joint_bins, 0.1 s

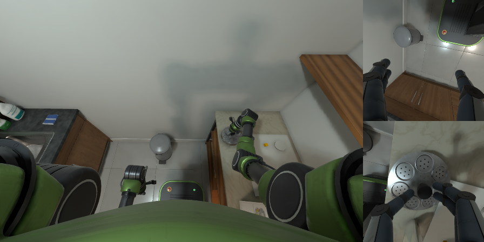R joints 22 19 61 20 -100 45, 525 -385 904, 8 -18 -98, 37 -91 20, 37, tips 0 -27 146, 12 26 147, -12 27 147. L joints -3 -44 125 0 -105 9, 173 231 953, 28 9 -96, -96 -6 -28, 126, tips 0 75 145, 12 -74 147, -12 -74 147. Torso joints 833. Base. Camera 98 1 1821, 50 1 -87, 3 -100 0

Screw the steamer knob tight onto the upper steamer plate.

126 129 127 108 123 85 74 128 128 128 128 128 128 128 128 128 128 128 128 128 128 128 255 128 128 128 128 128 128 128 128 128 128 128 128 128
